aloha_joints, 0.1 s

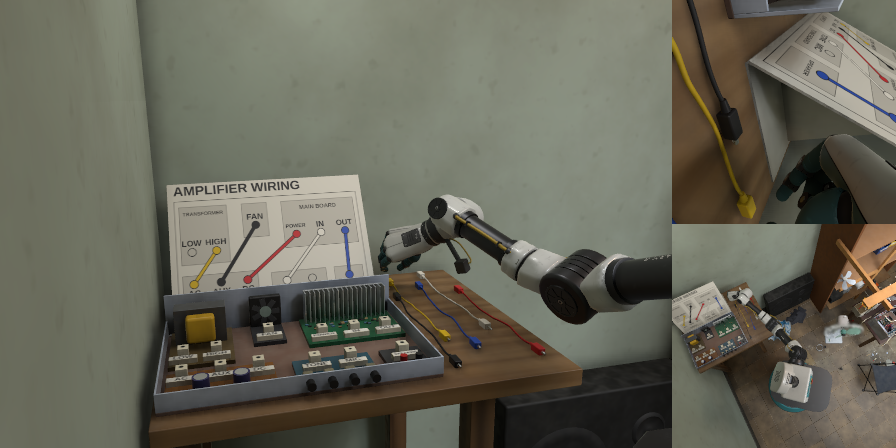R joints 64 37 53 44 -56 -86, 711 -597 48, 51 -55 -66, 74 68 0, 10, tips 15 29 125, 15 65 125, 6 44 75, -10 40 67, -22 39 60. Torso joints 188. Base. Camera 212 558 440, 48 -85 -22, -87 -49 -2
[1.122, 0.653, 0.924, 0.770, -0.976, -1.493, 0.11, 0.015, 0.029, 0.125, 0.015, 0.065, 0.125, 0.006, 0.044, 0.075, -0.010, 0.040, 0.067, -0.022, 0.039, 0.060, 0.188, 0.000, 0.000, 0.000]

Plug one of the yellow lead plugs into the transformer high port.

[1.142, 0.645, 0.876, 0.773, -0.955, -1.522, 0.11, 0.014, 0.029, 0.125, 0.015, 0.065, 0.125, 0.006, 0.044, 0.075, -0.010, 0.040, 0.067, -0.022, 0.039, 0.060, 0.188, 0.000, 0.000, 0.000]
